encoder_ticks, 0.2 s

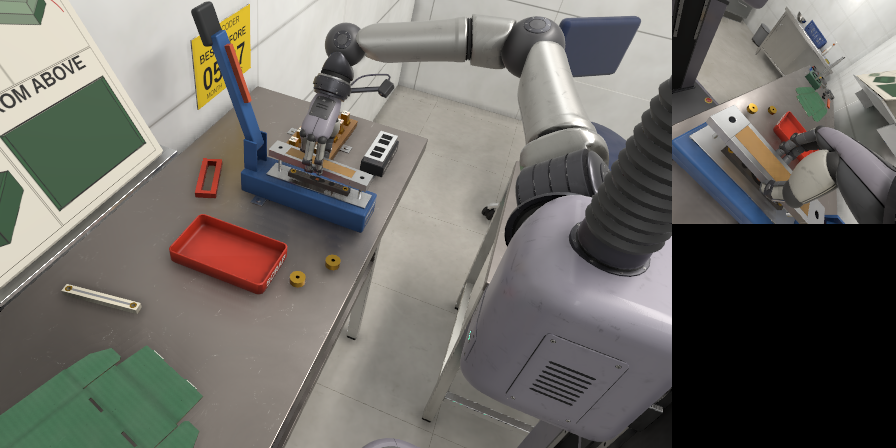R joints 137 69 33 92 -37 -72 -86, 440 -279 102, 0 0 -100, 1 100 0, 29, tips 13 17 105, 20 58 106, 5 58 105, -8 35 47. Torso joints 696. Base. Camera 186 395 645, 21 -69 -69, -92 -38 10
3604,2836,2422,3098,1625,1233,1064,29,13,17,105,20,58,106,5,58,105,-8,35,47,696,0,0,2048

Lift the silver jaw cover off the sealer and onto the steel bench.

3671,2862,2396,3204,1579,1320,1228,14,15,39,99,19,47,102,5,48,102,-8,36,47,696,0,0,2048
